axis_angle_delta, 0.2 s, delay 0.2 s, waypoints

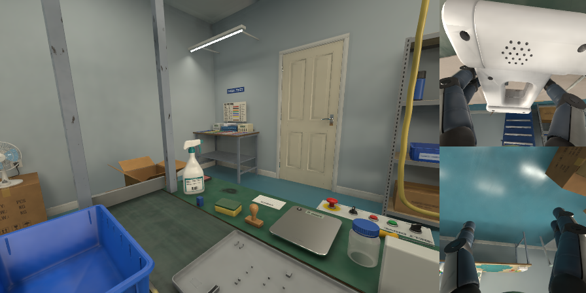R -4 -460 1020, -4 -31 -95, 99 -14 0, 126, tips 0 -75 146, 12 74 147, -12 74 147. L 490 536 854, 22 15 -96, -67 74 -4, 87, tips 0 52 145, 12 -52 146, -12 -52 147. Base. Camera -741 704 1139, -24 95 -18, 97 24 -3

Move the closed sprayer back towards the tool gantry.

right position: -0.1 -0.1 -0.1
left position: 0.7 3.7 -3.0; rotation: 0.17 0.07 0.98 8.1; gripper: 7.2; thumb: 0.0 -3.2 -0.3; index: 0.0 2.3 -0.2; middle: 0.0 2.5 -0.2
base: 0.0 0.0 0.0
